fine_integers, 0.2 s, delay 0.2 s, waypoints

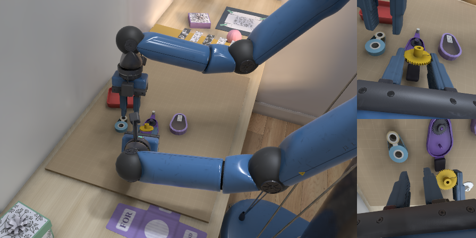R 621 -90 919, -1 18 -98, -100 3 2, 26. L 567 -49 884, -4 -91 -42, -100 4 1, 41. Base. Camera 478 656 1629, 0 -72 -69, -99 -7 7
62137,-8965,91855,-20961,21633,2111,2631,56680,-4880,88396,14869,-15406,9437,4109,0,0,0

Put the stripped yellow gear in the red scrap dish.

57056,-6892,93201,-19943,20643,4499,2221,56663,-4880,88408,14945,-15475,9396,3350,-11,30,4
